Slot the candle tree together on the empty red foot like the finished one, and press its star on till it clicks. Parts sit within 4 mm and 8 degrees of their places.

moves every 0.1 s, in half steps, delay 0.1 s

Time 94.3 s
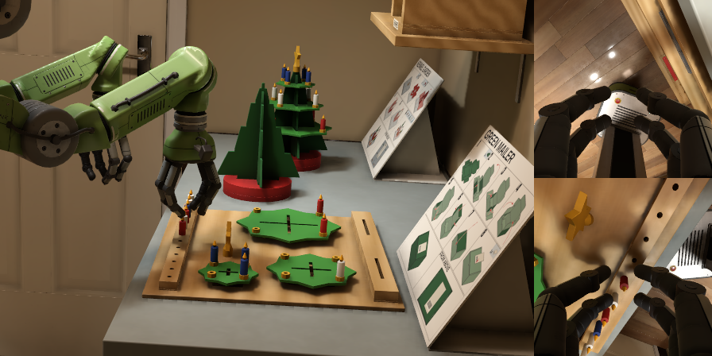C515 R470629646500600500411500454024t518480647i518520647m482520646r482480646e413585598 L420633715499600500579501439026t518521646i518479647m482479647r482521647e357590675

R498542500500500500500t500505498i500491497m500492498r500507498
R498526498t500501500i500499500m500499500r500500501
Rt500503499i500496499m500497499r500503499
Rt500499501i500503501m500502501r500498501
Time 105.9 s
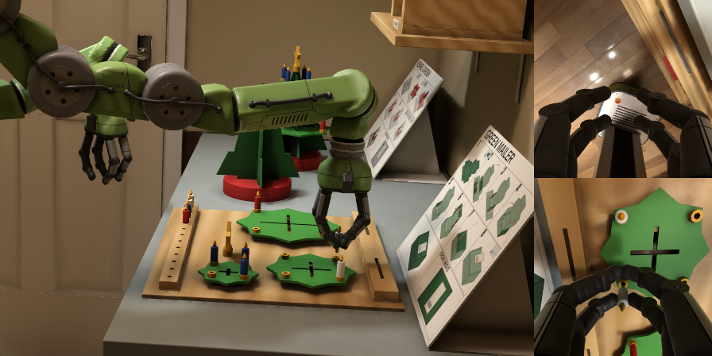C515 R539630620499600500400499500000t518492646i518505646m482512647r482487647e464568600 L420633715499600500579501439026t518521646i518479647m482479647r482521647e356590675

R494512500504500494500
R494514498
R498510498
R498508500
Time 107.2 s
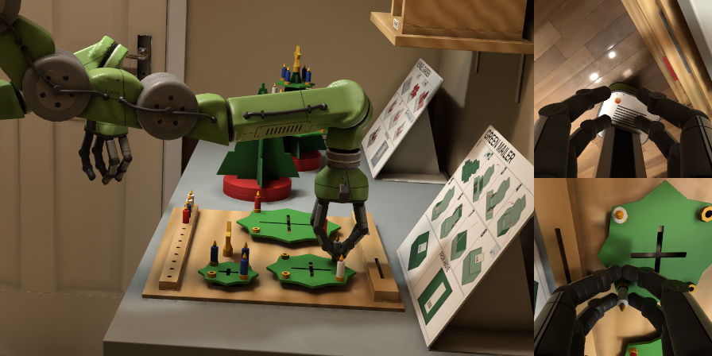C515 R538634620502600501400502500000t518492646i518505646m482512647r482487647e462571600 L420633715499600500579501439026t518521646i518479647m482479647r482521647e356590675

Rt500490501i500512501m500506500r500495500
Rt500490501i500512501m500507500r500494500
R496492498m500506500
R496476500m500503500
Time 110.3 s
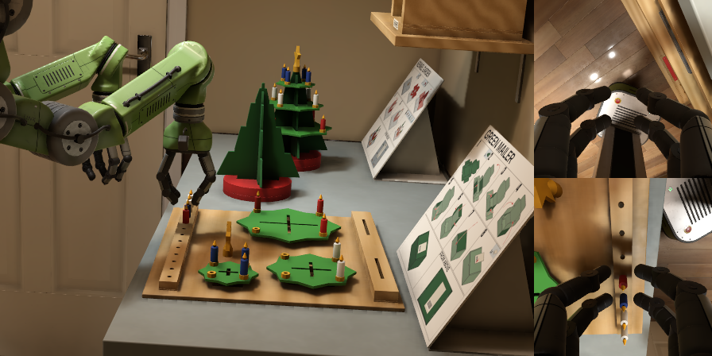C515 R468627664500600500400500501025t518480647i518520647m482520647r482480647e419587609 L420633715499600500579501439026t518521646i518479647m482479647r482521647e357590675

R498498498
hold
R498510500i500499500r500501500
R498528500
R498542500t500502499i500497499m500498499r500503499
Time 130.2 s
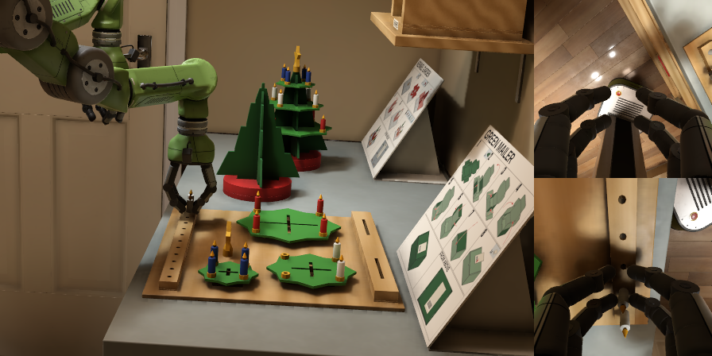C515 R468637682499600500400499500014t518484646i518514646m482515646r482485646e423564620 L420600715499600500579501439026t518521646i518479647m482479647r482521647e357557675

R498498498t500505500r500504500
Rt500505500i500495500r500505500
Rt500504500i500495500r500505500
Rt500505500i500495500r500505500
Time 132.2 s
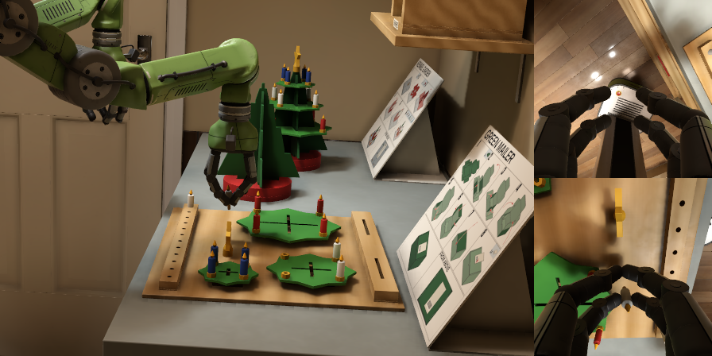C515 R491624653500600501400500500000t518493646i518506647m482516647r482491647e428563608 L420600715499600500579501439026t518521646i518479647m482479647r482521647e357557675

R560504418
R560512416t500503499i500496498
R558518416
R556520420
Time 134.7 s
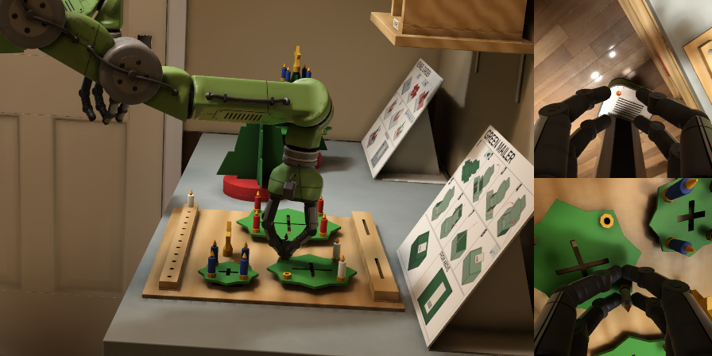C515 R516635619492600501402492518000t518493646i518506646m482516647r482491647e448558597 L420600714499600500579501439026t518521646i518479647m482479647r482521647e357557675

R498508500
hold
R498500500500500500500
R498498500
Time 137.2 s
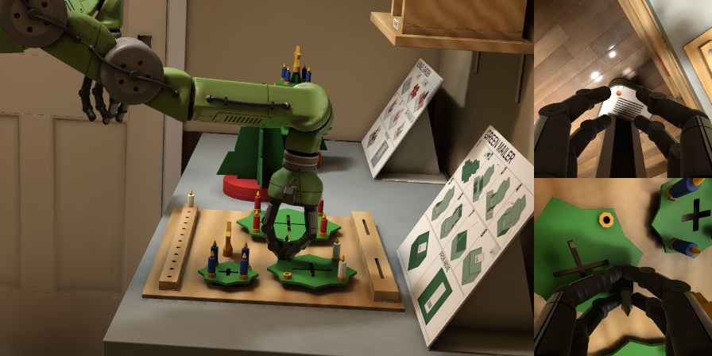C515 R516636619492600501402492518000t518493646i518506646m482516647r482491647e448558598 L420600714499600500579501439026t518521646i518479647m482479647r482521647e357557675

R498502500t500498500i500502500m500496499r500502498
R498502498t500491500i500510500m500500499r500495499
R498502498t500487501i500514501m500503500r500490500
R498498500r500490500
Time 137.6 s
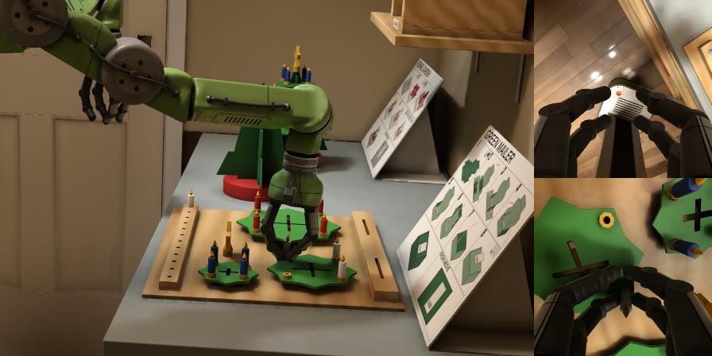C515 R516637619492600501402492518007t518488646i518510646m482516647r482489646e448558598 L420600714499600500579501439026t518521646i518479647m482479647r482521647e357557675

R498492500t500495500
R498476500t500499500r500497500
R496462502m500501500
R486452520
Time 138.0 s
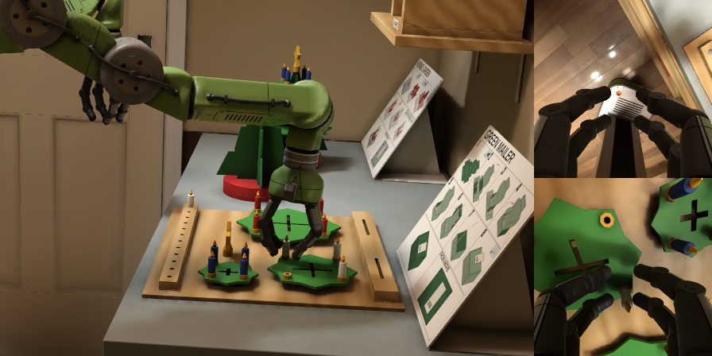C515 R516634619492600501402492518024t518480646i518520647m482519647r482481647e448558597 L420600714499600500579501439026t518521646i518479647m482479647r482521647e357557675

R470450538500498498500
R454454558500494498500
R442462572500494498500
R438468580500494498500
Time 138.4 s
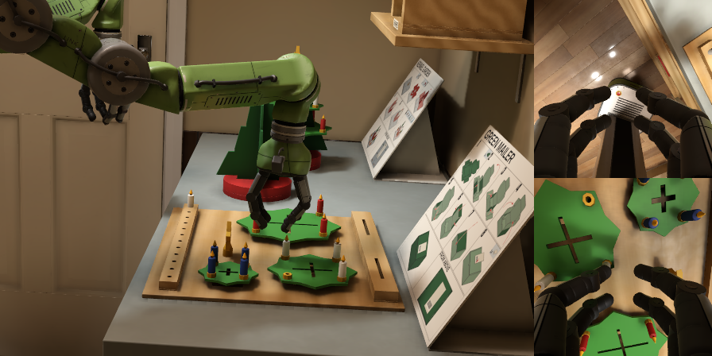C515 R509624628493600501401493515024t518480647i518520647m482519647r482481647e442559599 L420600714499600500579501439026t518521646i518479647m482479647r482521647e357557675

R438476582500494498500
R438488584500494500500
R438500586500494500500
R440506586500494498500
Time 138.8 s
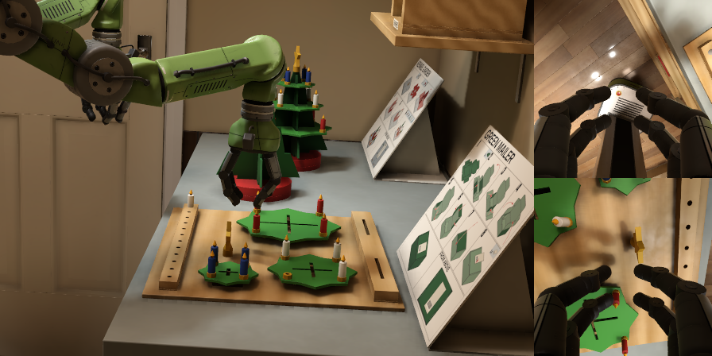C515 R496621646495600500401495511024t518480647i518520647m482519647r482481647e434560605 L420600715499600500579501439026t518521646i518479647m482479647r482521647e357557675

R442508584502494498500
R440508586502494498500
R440508586500494498500m500501500r500499500
R442508586500494496500
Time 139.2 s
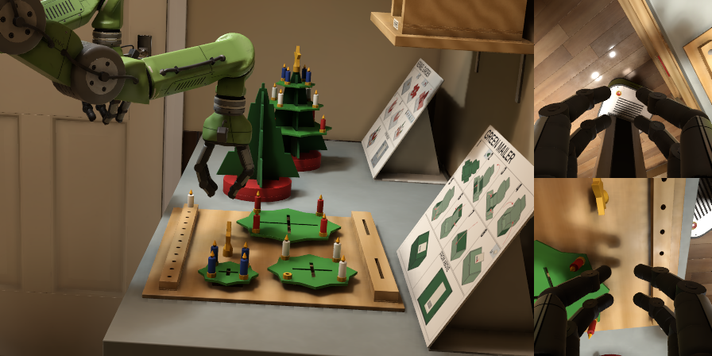C515 R484623665497600500400497506024t518480647i518520647m482519647r482481647e429562612 L420600715499600500579501439026t518521646i518479647m482479647r482521647e357557675

R444512584502494496500
R446516582502496498500
R452514576502496498500
R462510560502496498500
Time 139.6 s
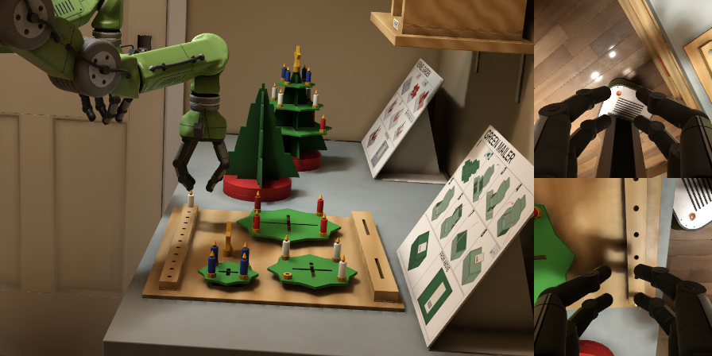C515 R472626683499600499400499503024t518480647i518520647m482520647r482480647e426561621 L420600715499600500579501439026t518521646i518479647m482479647r482521647e357557675

R474508540502496500500
R486504518502498500500
hold
hold
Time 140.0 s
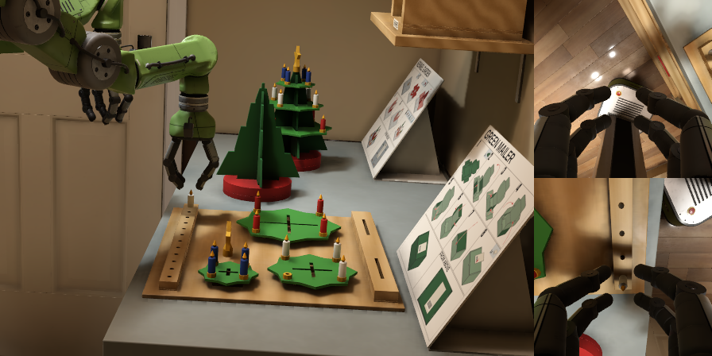C515 R468627691500600499400500501024t518480647i518520647m482520647r482480647e425559627 L420600715499600500579501439026t518521646i518479647m482479647r482521647e357557675

hold
R500498498
hold
R500510498
R500528498
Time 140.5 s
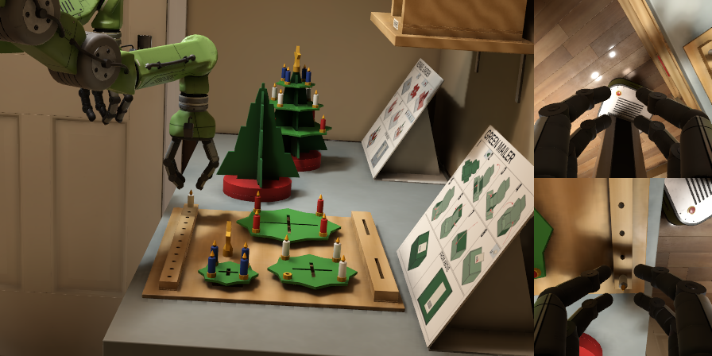C515 R468627691500600500400500501024t518480647i518520647m482520647r482480647e425559627 L420600715499600500579501439026t518521646i518479647m482479647r482521647e357557675

R500540498t500501500i500498500m500498500r500502500
R500544498t500505499i500493498m500493498r500507498
R500534498t500502500i500497500m500498500r500502500
Rt500502499i500496499m500496499r500503499
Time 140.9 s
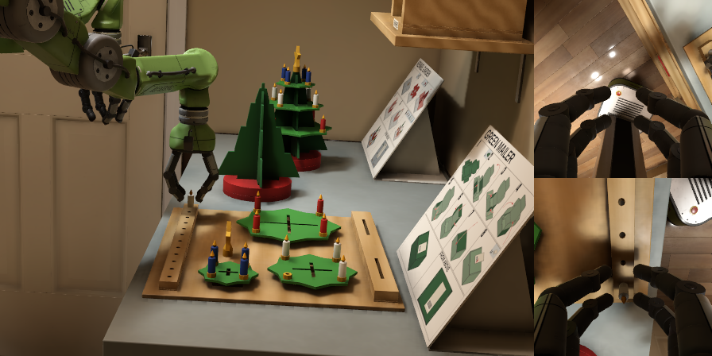C515 R468635691500600500400500501021t518482646i518518647m482518646r482482646e426559628 L420600715499600500579501439026t518521646i518479647m482479647r482521647e357557675

Rt500499501i500501501m500501501r500499501
R498498498
Rt500504501i500496501m500496501r500503501
Rt500505500i500495500m500495500r500504500
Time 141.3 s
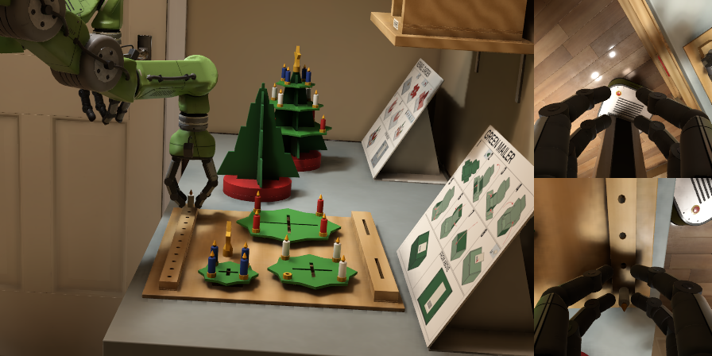C515 R468637691500600500400500501018t518483647i518516647m482517647r482483647e426560628 L420600715499600500579501439026t518521646i518479647m482479647r482521647e357557675

Rt500506500i500494500m500494500r500505500
Rt500506500i500494500m500494500r500505500
Rt500506500i500494500m500499500r500501500
Rt500506499i500494499
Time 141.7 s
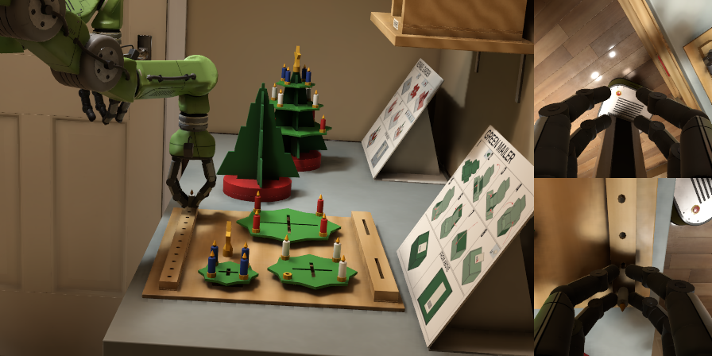C515 R468637691500600500400500501004t518490647i518510647m482513648r482486647e426560628 L420600715499600500579501439026t518521646i518479647m482479647r482521647e357557675

Rt500502499i500497499m500495498r500504499
Rt500503498i500494497m500489496r500510497
R500494498t500504498i500493496m500489496r500510496
R500486498t500504498i500494497
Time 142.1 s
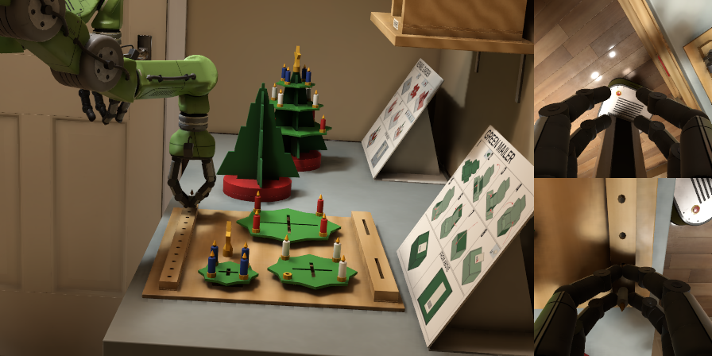C515 R468637691500600500400500501000t518493646i518506646m482512647r482487647e426560628 L420600715499600500579501439026t518521646i518479647m482479647r482521647e357557675

R498474498t500502499i500497498m500493497r500507497
R498462496i500497499
R510460480
R528468450
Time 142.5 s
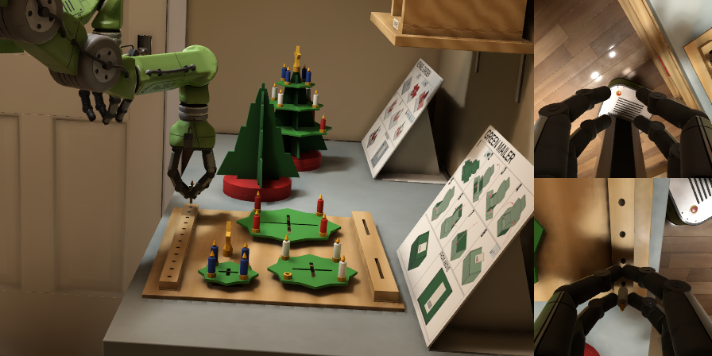C515 R468631691500600500400500500000t518493646i518506646m482512647r482487647e425560627 L420600715499600500579501439026t518521646i518479647m482479647r482521647e357557675

R542478424
R550482410
R552482406500498500500
R550482404
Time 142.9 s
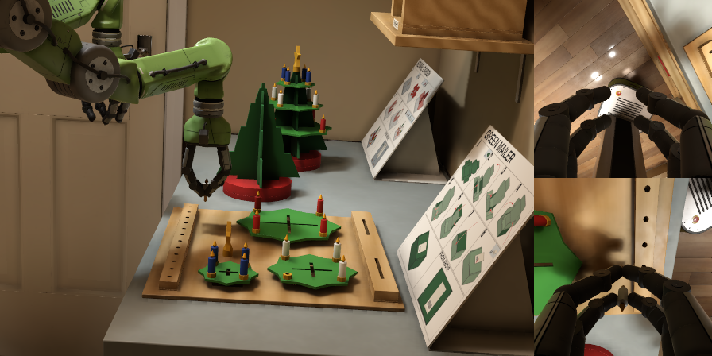C515 R478626675500600501400500500000t518493646i518506646m482512647r482487647e426562618 L420600715499600500579501439026t518521646i518479647m482479647r482521647e357557675

R548484404
R548486402
R546490402498498500500
R546492400
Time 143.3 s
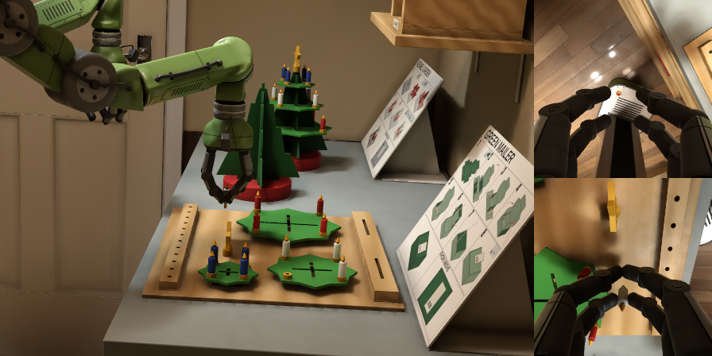C515 R488623654500600501400500500000t518493646i518506646m482512647r482487647e427564608 L420600715499600500579501439026t518521646i518479647m482479647r482521647e357557675

R546498400
R548500402
R546506402
R546510402498498500500
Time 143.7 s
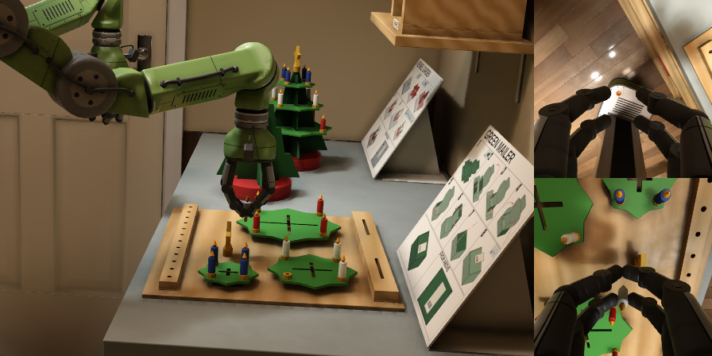C515 R499623633500600501400500499000t518493646i518506646m482512647r482487647e429565600 L420600715499600500579501439026t518521646i518479647m482479647r482521647e357557675

R546514404
R546516404
R544516404
R542516406
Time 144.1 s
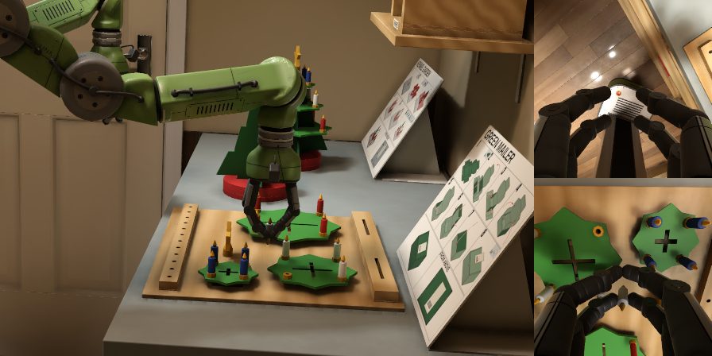C515 R509626612499600500400499498000t518493646i518506646m482512647r482487647e434564593 L420600715499600500579501439026t518521646i518479647m482479647r482521647e357557675

R536514420
R526510440
R514506464
hold
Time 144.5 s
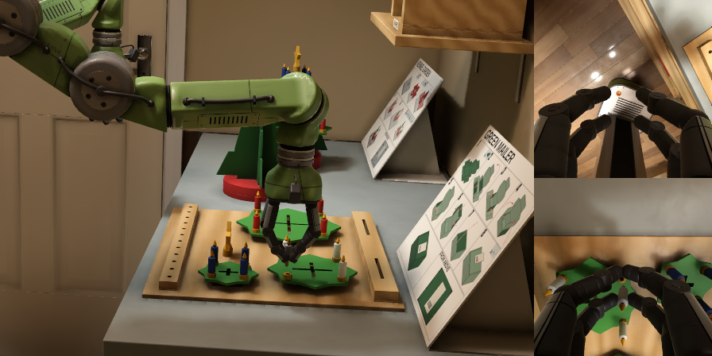C515 R516630597499600500400499498000t518493646i518506646m482512647r482487647e440563588 L420600714499600500579501439026t518521646i518479647m482479647r482521647e357557675

hold
hold
hold
R498498500
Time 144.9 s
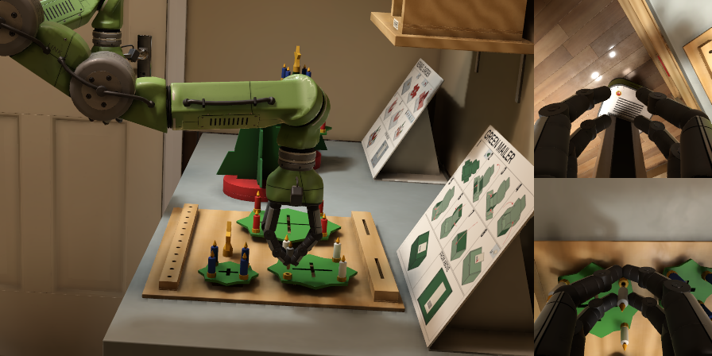C515 R517630596500600500400500498000t518493646i518506646m482512647r482487647e440563588 L420600714499600500579501439026t518521646i518479647m482479647r482521647e357557675

R498498500500498498500
R496504500500498496500
R494510502502500494500
R494512502502500494500
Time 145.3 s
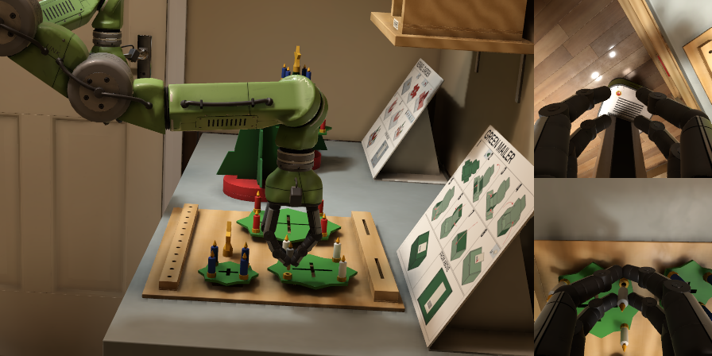C515 R516631596501600500400501497000t518493646i518506646m482512647r482487647e439563587 L420600714499600500579501439026t518521646i518479647m482479647r482521647e357557675

R496512500
R498512500
R498510500
hold
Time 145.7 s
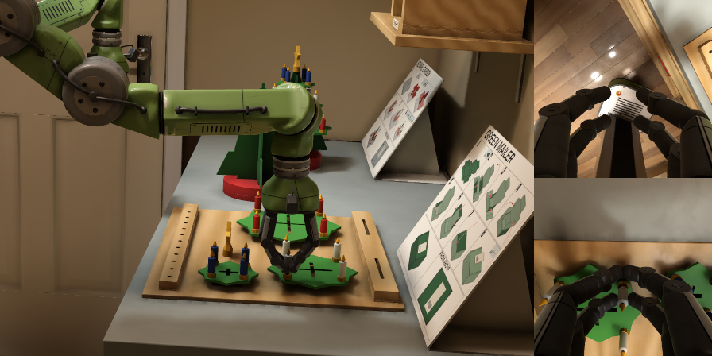C515 R516634596503600501400503497000t518493646i518506646m482512647r482487647e437565587 L420600714499600500579501439026t518521646i518479647m482479647r482521647e357557675

R498500500
hold
hold
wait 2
R498500498t500501499i500498499m500494498r500506498 Lt500498500i500504499m500504499r500496499
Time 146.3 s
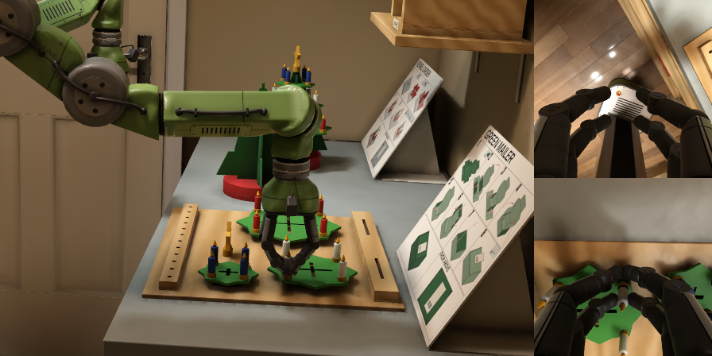C515 R516634596503600501400503497000t518493646i518506646m482512647r482487647e437565587 L420600714499600500579501439026t518521646i518479647m482479647r482521647e357557675

Rt500495500i500504500m500499499r500501499 Lt500492498i500513496m500513496r500487496
R498502500t500490500i500510500m500505499r500496499 Lt500499500i500502500m500502500r500498500
Rt500489501i500512501m500507500r500494500 Lt500491497i500514495m500514495r500486495
Rm500507500r500494500 Lt500501501i500497502m500497502r500503502
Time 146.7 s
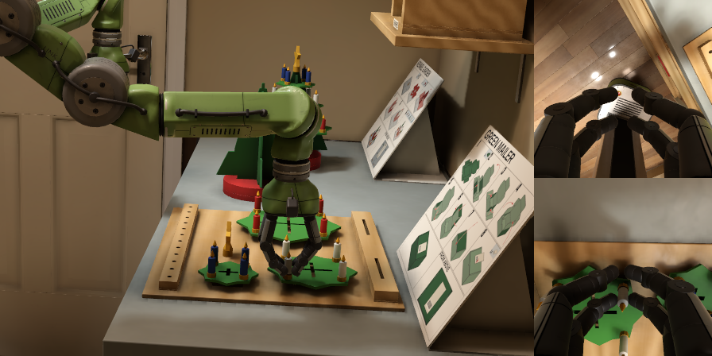C515 R516635596503600501400503497009t518486646i518511646m482514646r482485646e437565587 L420600714499600500579501439015t518517646i518486645m482486645r482514645e357557675

R498492500m500504500r500496500 Lt500496499i500506498m500506498r500494498
R498476500r500499500 Lt500488495i500516493m500516493r500484493
R496458500500500498500t500499500i500502500m500501500 L500500496500498498500t500499501i500498502m500498502r500502502
R494454502500490486500 L512506476500486498500t500497499i500505499m500505499r500495499
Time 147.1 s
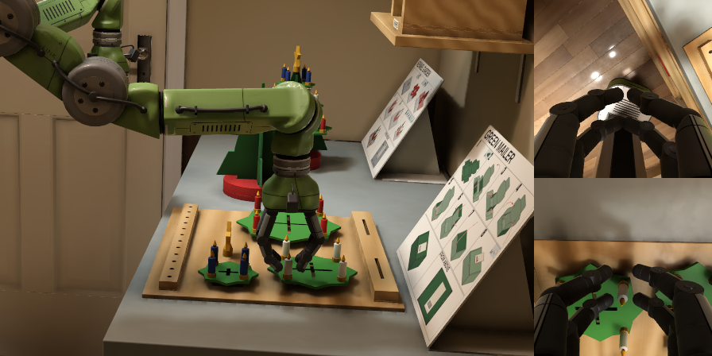C515 R516631596504600501400504497021t518481647i518518647m482519646r482481646e437565587 L420600714499600500579501439000t518509643i518496642m482494643r482506643e357557675

R490460504500480474500 L528512452500472500500t500505503i500492504m500494503r500506503
R490468506500472466500 L542518430500458500500t500501500i500500501m500501500r500499500
R490474506500468462500t500503500i500497500m500497500r500503500 L552526416500450500500t500494498i500509496m500510496r500490496
R492478508498468464500t500505500i500495500m500495500r500505500 L556528412500448498500t500499501i500498501m500499501r500502501
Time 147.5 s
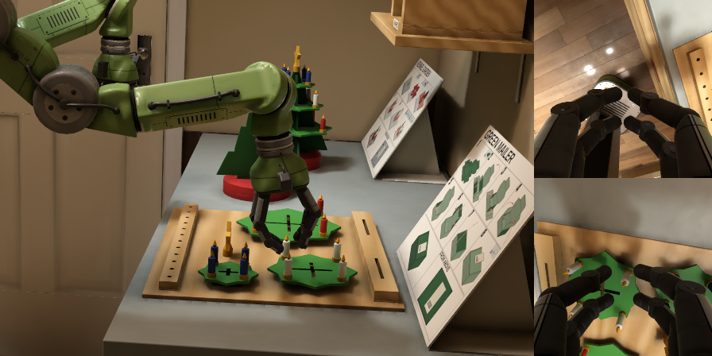C515 R515623597523597503405523482023t518481647i518520647m482519647r482481647e427568586 L427604703499600500591501459004t518512645i518491645m482491645r482509645e358560673

R492482510496472468500t500505500i500494500 L554526418500450498500t500494498i500509496m500509496r500491496
R494486508496478476500t500505500i500494500m500495500r500505500 L544522434498460498500t500503502i500496503m500497502r500503502
R496492504496486486500t500505500i500494500m500495500r500505500 L528516456498472498500t500498502i500500502m500501502r500499502
R496494502498494492500t500505500i500494500m500495500r500505500 L512508478498484498500t500499502i500500502
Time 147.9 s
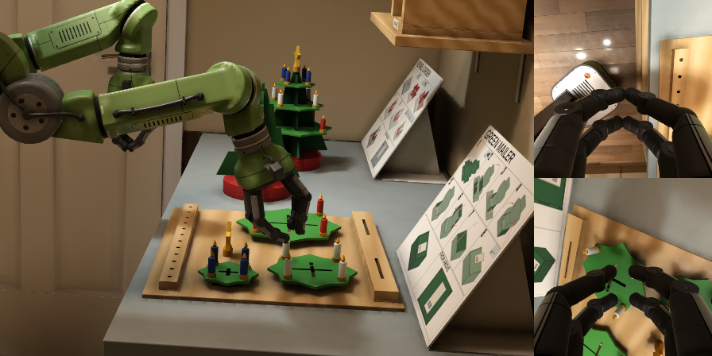C515 R515620599542591506416541464011t518487647i518513647m482514647r482486647e413572585 L438609687499600500600501490000t518510645i518494645m482493645r482507645e364565671

Rt500505500i500494500m500495500r500505500 Lt500496501i500503501m500503501r500497501
Rt500505500i500494500m500495500r500505500 L498498500t500494498i500507497m500508497r500492497
Rt500505500i500495500m500495500r500505500 Lt500481490i500526485m500526485r500474485
R498500500t500501499i500498499m500499499r500501499 Lt500477486i500532479m500532479r500468479
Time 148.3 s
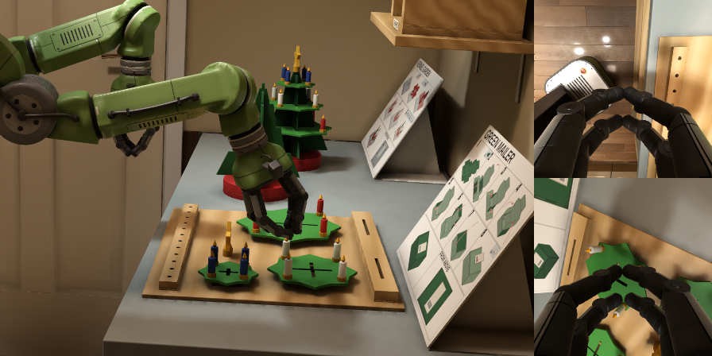C515 R515619599544590507418543462000t518493647i518507647m482508647r482492647e411573585 L439610685500600500600500495000t518507647i518495646m482494647r482506647e365566671

Rt500505497i500492496m500493497r500507497 Lt500484491i500522487m500523487r500477487
R498500502t500505498i500492497 Lt500492496i500511494m500512494r500488494
R498500502m500494498r500506498 L498498502t500499499i500503499m500503498r500497498
Li500503499
Ri500493497 Li500503499m500503498r500497498
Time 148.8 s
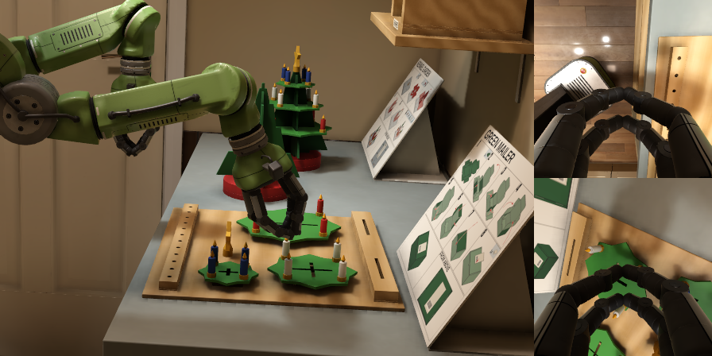C515 R515620599544590507418543462000t518494647i518506647m482506646r482494646e411573585 L439610686500600500600500495000t518506646i518495646m482494646r482506646e365566671

hold
Rt500504498i500494497m500495498r500505498
Lt500498498 B503502500
Rr500504498 B510506500
Rt500503498m500496498 B520511500
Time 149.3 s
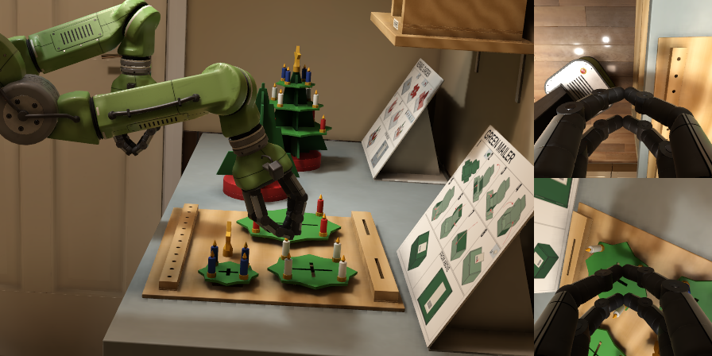C515 R515620600544590507418543463000t518494647i518506647m482506646r482494646e412573585 L439610686500600500600500495000t518508646i518495646m482494646r482507646e366566671

B531516500
Ri500495497 Lt500497499 B540521500
B547525500
B551527500
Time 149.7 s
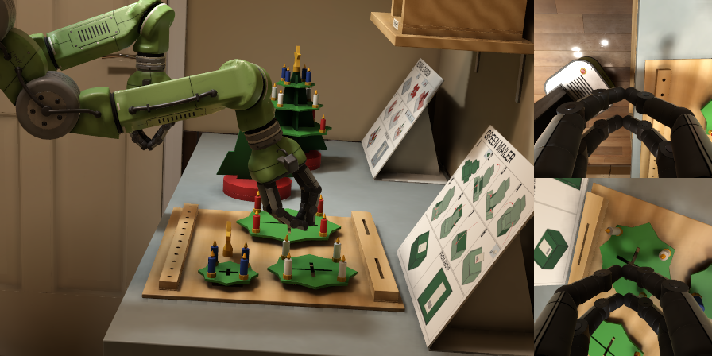C515 R523620613544590507418543463000t518493646i518506647m482507646r482494646e418573597 L447610700500600500600500495000t518508646i518495646m482494646r482507646e372566683

Ri500495498 B552527500
B550526500
B547525500
Ri500495498 B542522499
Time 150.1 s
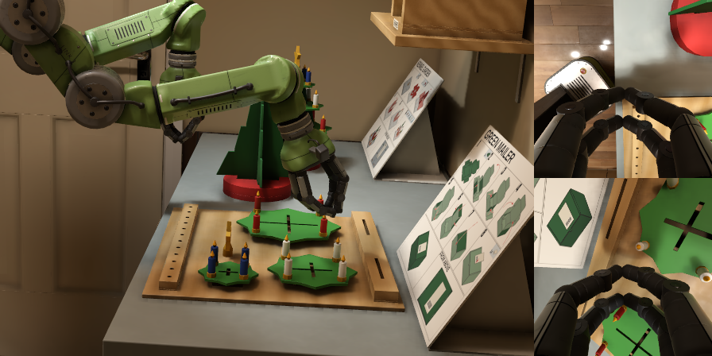C515 R536620636543590506418542462000t518493646i518506647m482507646r482494646e431573618 L460610722500600499600500495000t518508646i518495646m482494646r482507646e385566705

Rt500502498 B534518499
B525513500
B515508501
Rt500503499
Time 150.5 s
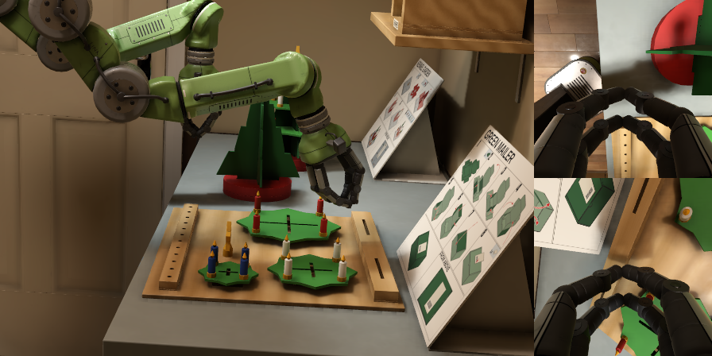C515 R544620649543590506418542462000t518493646i518506646m482507646r482494646e439573633 L468610736500600499600500495000t518508646i518495646m482494646r482507646e393566719

Ri500496498
Rr500503498 Lm500503498
hold
Rm500497498
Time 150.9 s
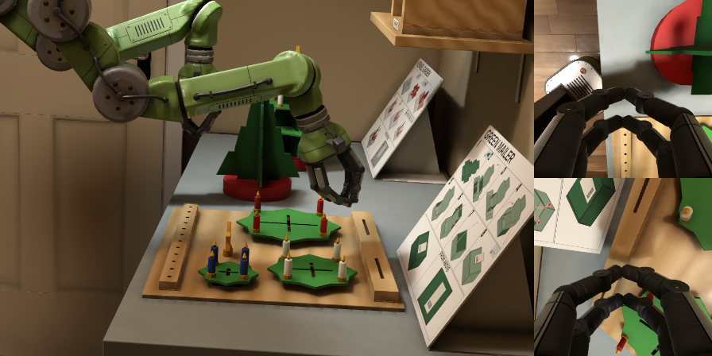C515 R543619648544590507418543463000t518493646i518506646m482506646r482494646e440573634 L467609734500600500600500495000t518508646i518495646m482494646r482507646e394566720

Lm500503499r500497499
Rr500504499
R498498500500498500500
Rt500502499
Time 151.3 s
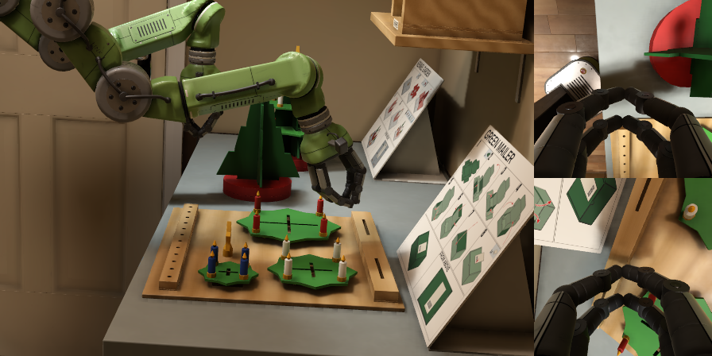C515 R544620649543590506418542462000t518493646i518506646m482507645r482494646e441573634 L468610736500600500600500495000t518508646i518495646m482493646r482506646e395566721

hold
R496498500500498500500 L502500494500496500500
R498502502498496504500m500496499 L514506482500488500500
R498504504494492508500 L526514466500478500500
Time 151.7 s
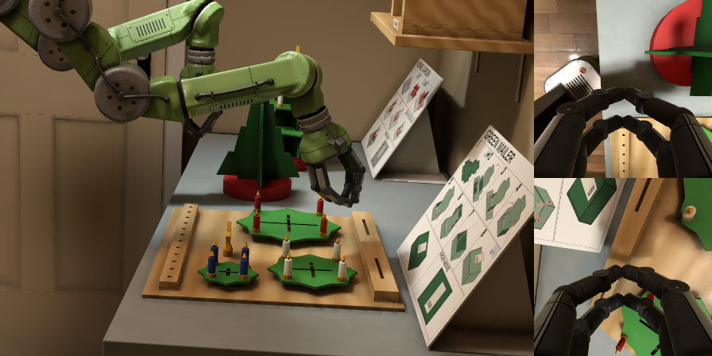C515 R543620649543590507418542461000t518493646i518506646m482507646r482494646e440573634 L469610734500600500600500497000t518508646i518495646m482493646r482507646e395566721

R496506506492486512500 L540522446500466500500
R494508504490482518500 L548526432500458500500
R494508504490480520500 L552528426500454498500
R494508506490480522500 L554530424500452498500
